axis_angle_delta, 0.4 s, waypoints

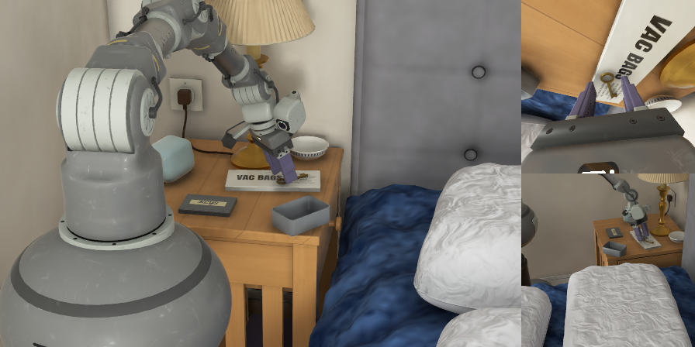R 694 -132 658, 22 -26 -94, 76 65 0, 46. Camera -1023 -426 1452, 89 18 -42, 19 -98 -1

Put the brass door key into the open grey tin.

position: 0.2 -0.2 -1.0; rotation: -0.03 -0.32 0.95 0.3
